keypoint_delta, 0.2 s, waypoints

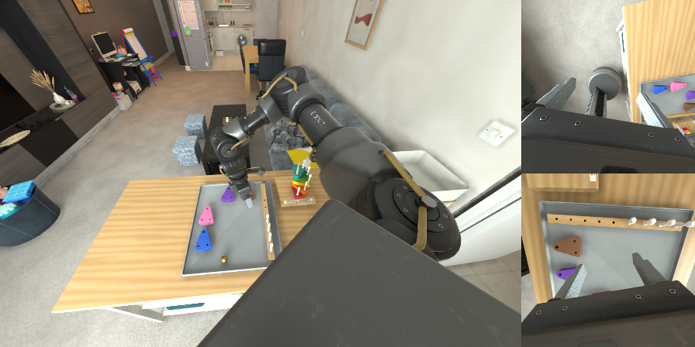R -57 582 448, 17 98 7, 36 0 -93, 84. L -495 326 -10, 0 100 0, 32 0 95, 110. Base. Head -45 45. Camera 755, 0 71 71, 100 0 0

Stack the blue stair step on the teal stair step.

R455530453450500490528500543 L500500500500500500500500500 B500500500
